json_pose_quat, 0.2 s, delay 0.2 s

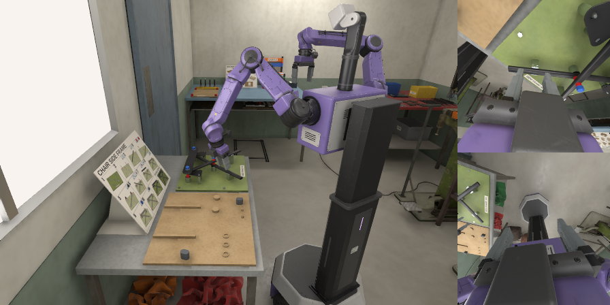R 357 -38 464, 0 0 -100, 0 -100 0, 94. L 286 462 111, 7 -30 -95, 98 21 0, 42. Base. Camera -743 992 702, 80 -43 -41, -47 -88 1
{"right": {"position": [0.357, -0.038, 0.464], "rotation": [0.000, -1.000, 0.000, 0.000], "gripper": 0.094}, "left": {"position": [0.286, 0.462, 0.111], "rotation": [0.123, 0.621, 0.768, -0.097], "gripper": 0.042}, "base": [0.000, 0.000, 0.000]}

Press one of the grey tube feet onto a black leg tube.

{"right": {"position": [0.357, -0.037, 0.464]}, "left": {"position": [0.203, 0.470, 0.095], "rotation": [0.217, 0.482, 0.840, -0.122]}, "base": [0.000, 0.000, -0.001]}
